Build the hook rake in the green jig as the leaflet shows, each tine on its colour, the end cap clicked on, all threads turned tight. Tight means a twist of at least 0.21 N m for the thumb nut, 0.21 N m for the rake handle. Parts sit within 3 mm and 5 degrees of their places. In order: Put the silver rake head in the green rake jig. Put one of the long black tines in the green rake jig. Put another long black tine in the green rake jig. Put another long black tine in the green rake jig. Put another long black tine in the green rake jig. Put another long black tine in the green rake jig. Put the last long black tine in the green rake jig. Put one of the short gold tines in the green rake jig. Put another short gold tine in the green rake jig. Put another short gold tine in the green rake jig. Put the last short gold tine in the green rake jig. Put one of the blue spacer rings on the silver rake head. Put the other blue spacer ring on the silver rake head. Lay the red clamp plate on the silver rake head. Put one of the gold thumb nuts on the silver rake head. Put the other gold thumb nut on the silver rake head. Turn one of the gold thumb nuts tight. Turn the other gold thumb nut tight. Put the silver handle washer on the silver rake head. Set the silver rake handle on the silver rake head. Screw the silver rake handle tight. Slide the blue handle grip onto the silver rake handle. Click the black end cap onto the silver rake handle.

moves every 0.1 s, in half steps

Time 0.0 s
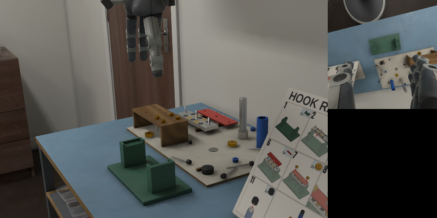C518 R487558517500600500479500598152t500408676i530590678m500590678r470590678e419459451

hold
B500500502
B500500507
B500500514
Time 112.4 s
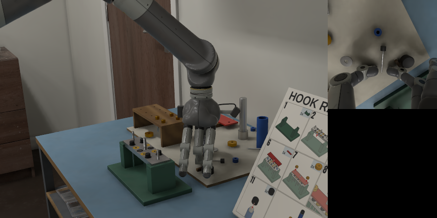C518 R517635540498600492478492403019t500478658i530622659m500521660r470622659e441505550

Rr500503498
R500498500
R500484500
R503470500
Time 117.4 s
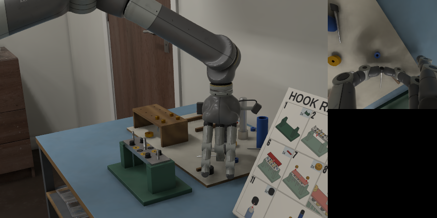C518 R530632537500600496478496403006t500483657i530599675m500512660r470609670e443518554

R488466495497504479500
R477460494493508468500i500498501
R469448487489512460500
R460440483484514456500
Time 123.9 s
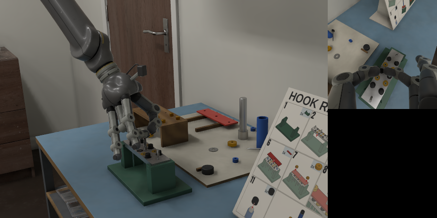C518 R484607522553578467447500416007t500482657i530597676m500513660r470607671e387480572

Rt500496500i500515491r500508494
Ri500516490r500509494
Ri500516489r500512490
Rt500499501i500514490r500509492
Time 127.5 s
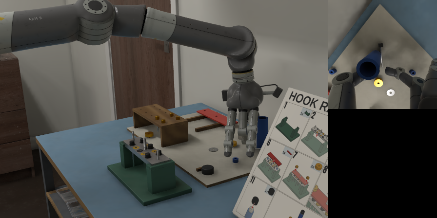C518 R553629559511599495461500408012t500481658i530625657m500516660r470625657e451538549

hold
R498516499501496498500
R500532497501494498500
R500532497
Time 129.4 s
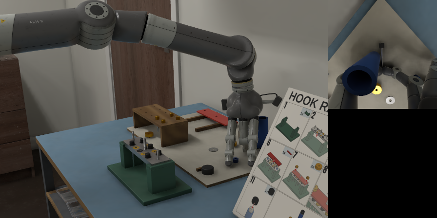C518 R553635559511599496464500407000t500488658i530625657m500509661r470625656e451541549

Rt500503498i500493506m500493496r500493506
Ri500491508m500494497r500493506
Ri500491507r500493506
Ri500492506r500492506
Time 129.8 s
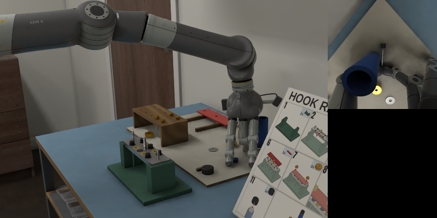C518 R553635558511599495464500407000t500488658i530617664m500507660r470623658e451541548

Ri500492506
R500504503i500492505r500492506
R500500503i500492505r500492506
R498484499
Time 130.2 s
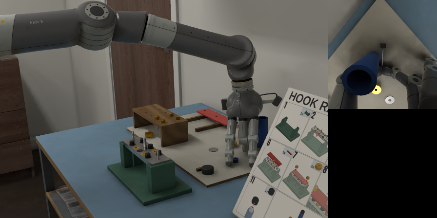C518 R553635558511599495464499407000t500489658i530611668m500507660r470620661e451541549

R497470495i500492505r500492506
R492468491502496501500i500492505r500492505
R483476486497488503500t500502499i500495503m500497498r500492505
R464486471496480507500i500500499m500498499r500493505
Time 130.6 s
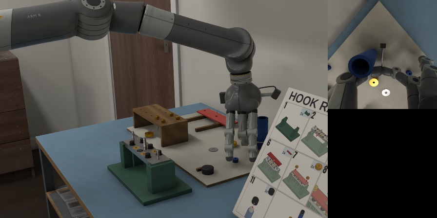C518 R551630556510599495468499405000t500489658i530602673m500507660r470610668e449534551

R446490458494474511500i500504497r500496503
R436494452493470512500i500505497r500499501
R436500455494470513500i500503498m500497498r500499500
R454510468495476512500i500499500m500496498r500498501
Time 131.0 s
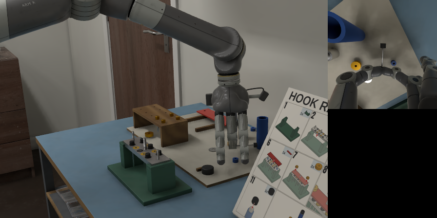C518 R538628547504600493489493401000t500489658i530606671m500507660r470606670e444521555

R475520480495484509500t500503498i500496502r500496502
R490528490498492506500i500494503m500495497r500494503
R497532497i500494503m500496498r500494503
R498520499t500502499i500499501m500498499r500498501
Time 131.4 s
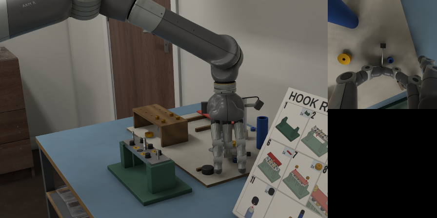C518 R534633544500600492497492400000t500489658i530601673m500507660r470602673e445523554

R500508500i500504498r500504498
R500502500500500500500i500507497r500507497
Ri500505497m500497498
Ri500501499m500498499r500501499
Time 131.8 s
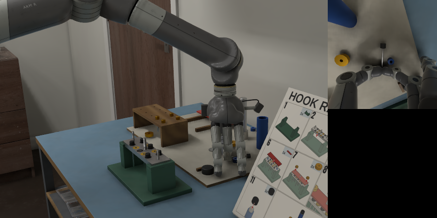C518 R534635544500600491497491400000t500489658i530606671m500507660r470607670e445524554

Rt500501500i500498501m500499500r500497501
Rt500499500i500497502m500501500r500496502
Rt500497500m500502500
Rt500496500m500504500
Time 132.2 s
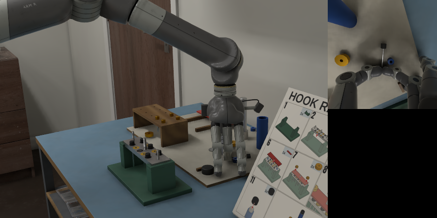C518 R534635544500600491497491400000t500487658i530604672m500509660r470604672e445523554

Rt500495500m500505500
Rt500491500i500510494m500511500r500510494
Ri500515490r500515490
R499500502i500515489r500516489
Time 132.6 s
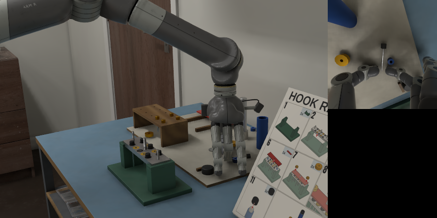C518 R534635544500600491497491400014t500480658i530611668m500517660r470611668e445523554

Ri500512491r500512491
R500500500i500508493r500508494
Rr500505496
R501498498i500502498
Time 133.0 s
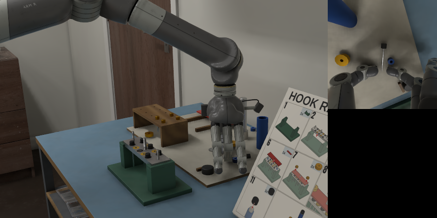C518 R534635544500600491497491400019t500478658i530621660m500520660r470624658e445523554

R500482500i500505496e495494506
R502468501i500505496
R512470502
R528484497503500500500
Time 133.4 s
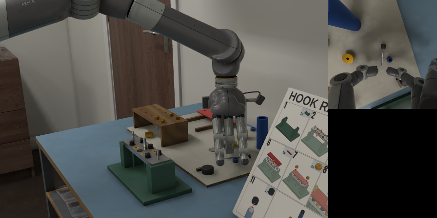C518 R535630544500600491497491400019t500477658i530624657m500520660r470625657e444522555

R548494495504500501500
R561496498504500501500
R557498500506500499500
R541502500
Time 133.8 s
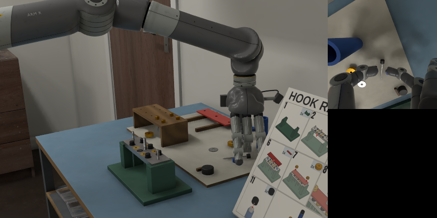C518 R547629544499600494497494400019t500477658i530623658m500520660r470625657e452531544

R521502499
hold
R503500500
hold
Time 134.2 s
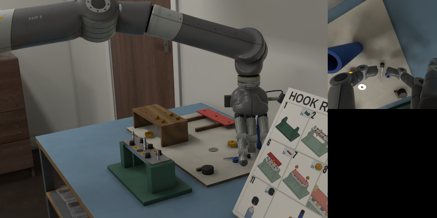C518 R550629544500600495497495400019t500477658i530623658m500520660r470625657e454535541

hold
R498516496
R498532496
R498534496
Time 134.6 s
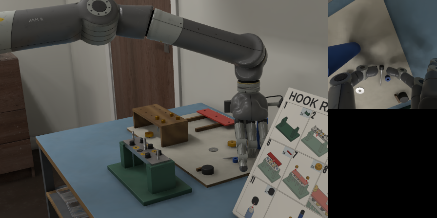C518 R549634543500600495497495400019t500477658i530623658m500520660r470625657e455537541

R501524498
R500512500
hold
hold
Rt500504501m500495500
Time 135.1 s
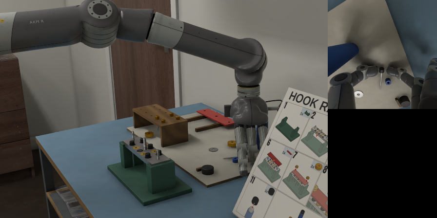C518 R549636543500600495498495400019t500478657i530623658m500520660r470625657e455538540

hold
Rt500504501m500495500
R498502499500500500500t500504501m500495500
Rm500495500
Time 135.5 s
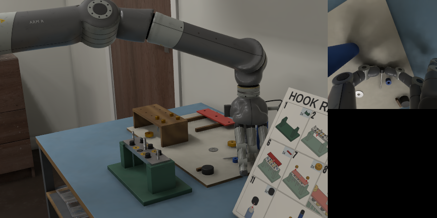C518 R549635543500600496498496400010t500482658i530623658m500515660r470625657e455538541

Rt500498500m500499500
Rt500500499i500500499m500497498r500499501
Rt500502498i500497503m500495496r500496504
Ri500493506m500494496r500491508
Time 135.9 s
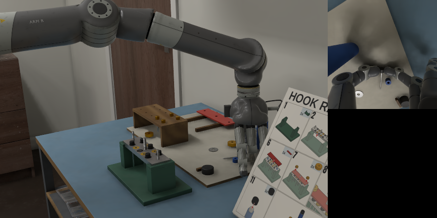C518 R549636543500600496498496400008t500482657i530621661m500513660r470623658e455538541

Rt500504498i500492506m500494497r500491507
R500502500t500504499i500491507r500492506
Ri500493505m500495498r500492506
Rt500503499i500493505r500492505
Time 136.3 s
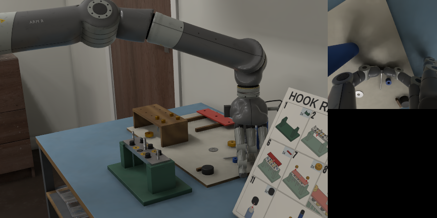C518 R549636543500600496498496400007t500483657i530612668m500513659r470613666e455538541

R500490500i500496503r500492505
R500468500i500496502r500494504
R492452494t500504499i500499500m500494498r500493504
R477450484
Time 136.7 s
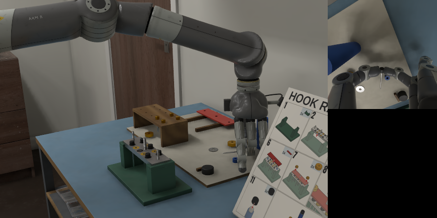C518 R549630543500600496497496400007t500483657i530604673m500513659r470605672e454533542

R461446475r500497502
R446434468m500493497r500497501
R434426461
R427426456e449404521
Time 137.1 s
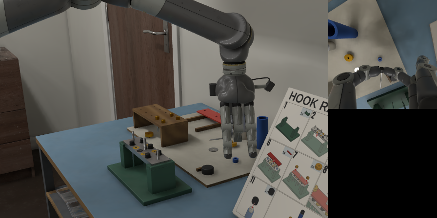C518 R537616536501600496497496400006t500483658i530602674m500512660r470599675e445512548

R429428454497498503500t500504498r500497501e449414515
R432430457495492503500r500496502
R444444467491482505500
R465466479484468507500
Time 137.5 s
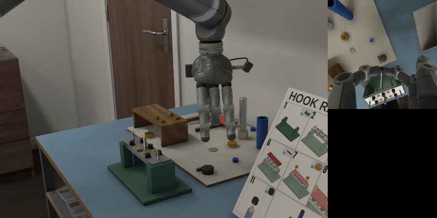C518 R524603528501600495502494400006t500483658i530602674m500512660r470596676e434494551

R483482489477456509500
R485486493475452511500
R484484492477452512500
R484484492477452512500
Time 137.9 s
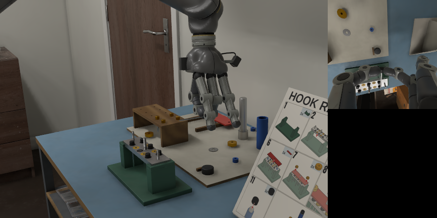C518 R519598524499597477539479410006t500483658i530602674m500512660r470595677e430492554

R485486493477452515500
R484486494477452515500
R482486493479454516500
R482486493478454518500
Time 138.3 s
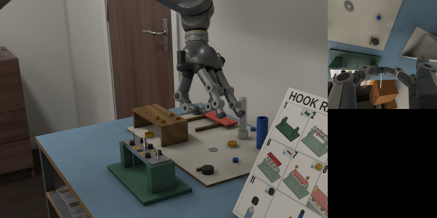C518 R515594522500592461571473435006t500483658i530602674m500512660r470595677e425490557

R484488492478454518500
R482488493478456521500
R481486492478456521500
R482486490479456522500
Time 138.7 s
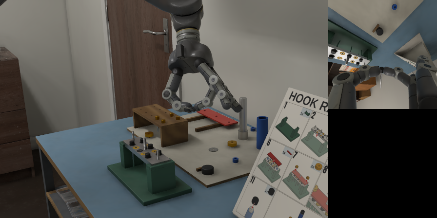C518 R511592520503585447592477469006t500483658i530602674m500512660r470595677e421489561

R484486492478456523500
R484488492477458525500
R482488493477460525500
R482486490477460525500
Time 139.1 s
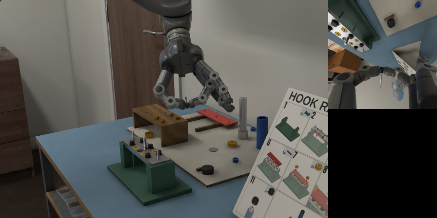C518 R507588518508576436600493504006t500483658i530602674m500512660r470595677e416487563

R482486490476460527500
R482488490477460528500
R481490492476462529500
R479488491476462529500
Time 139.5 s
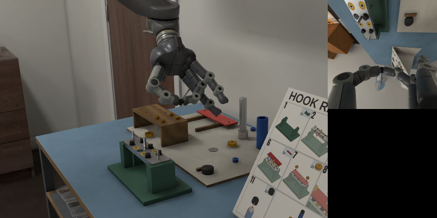C518 R504586516513568428594514530006t500483658i530602674m500512660r470595677e411486566

R485492493481472523500
R494496498490488510500
hold
R501500498500500500500
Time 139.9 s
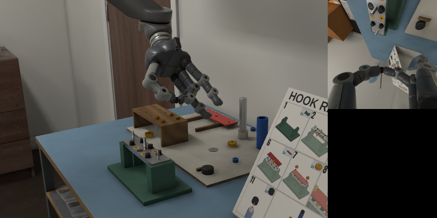C518 R502584515517561423585530543006t500483658i530602674m500512660r470595677e409485567

hold
hold
R493496496489486514500
R484490492478470526500
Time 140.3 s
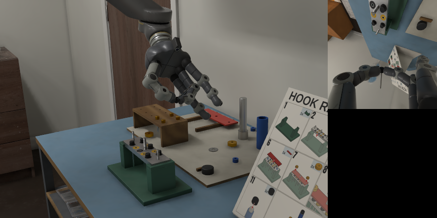C518 R501584514518559422582535546006t500483658i530602674m500512660r470595677e408485567

R479488491475464531500e471498513
R479488491475466534500e471498513
R482488490475468534500
R483488489473468532500
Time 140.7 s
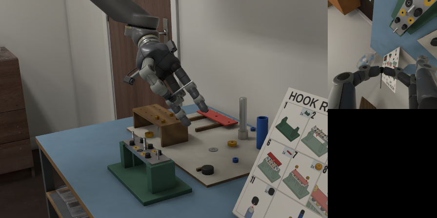C518 R497581512526550417555563555006t500483658i530602674m500512660r470595677e402484569

R480490489472468534500
R480490489472470534500
R480490489471472533500
R482490490469472534500
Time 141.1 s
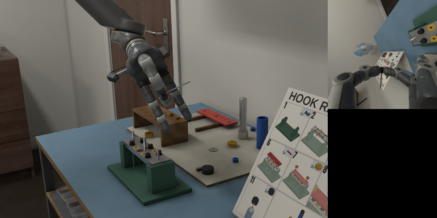C518 R493578509534540415523584549006t500483658i530602674m500512660r470595677e397483571

R482492490471472536500
R480492489471474536500
R480492486468474536500
R482492490468476536500
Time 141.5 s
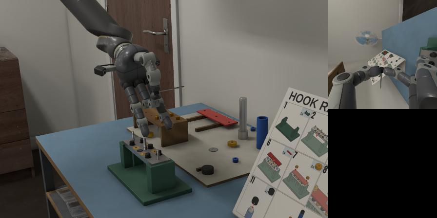C518 R489576507543531415489595529006t500483658i530602674m500512660r470595677e393483573

R482492490468476536500
R480494489468478536500
R482496488468478536500
R483496489466480535500
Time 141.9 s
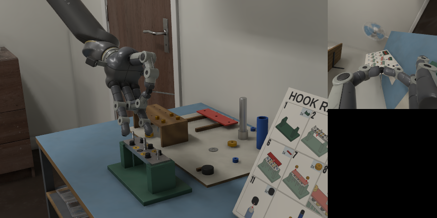C518 R485574505550523417459591501006t500483658i530602674m500512660r470595677e388483574

R480496489466480535500
R482498490465480536500
R483498489465482536500
R485502490465484536500
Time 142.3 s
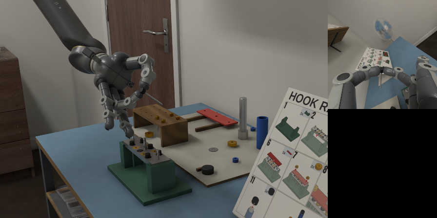C518 R481574503557516419438573471006t500483658i530602674m500512660r470595677e384484577

R483504489465484536500
R485506490464484535500
R488510493464486535500
R489512494464486535500
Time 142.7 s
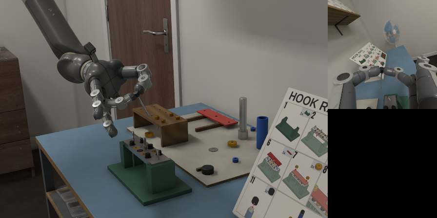C518 R479575501562512422427546449006t500483658i530602674m500512660r470595677e382489580

R492514494464488535500
R495518496465488533500
R498526499472490528500
R497534500481494520500
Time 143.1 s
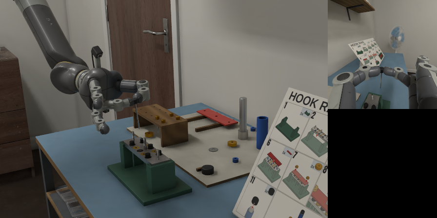C518 R477579500567508426426507433006t500483658i530602674m500512660r470595677e381496585

R498542499490498510500
R500546500497500503500
R500530500
R498510499
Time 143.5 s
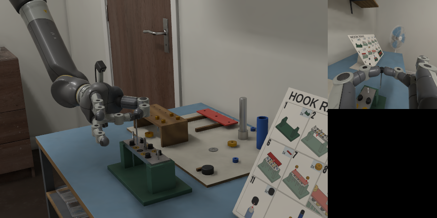C518 R477588500567507426426500432006t500483658i530602674m500512660r470595677e384504589

hold
hold
R501504521
R500510541499500502500
